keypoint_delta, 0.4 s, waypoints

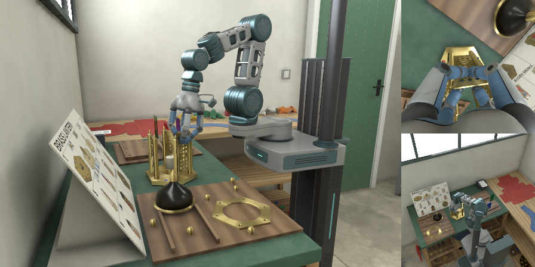R -61 243 919, -17 98 -12, -98 -18 -11, 2, tips 0 -11 155, 11 0 156, 0 10 157, -11 0 156. Base. Camera 394, 0 24 97, 100 1 0

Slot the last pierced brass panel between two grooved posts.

R499520500498499500506501500t500521487i465501473m500463471r534501472 B500500500
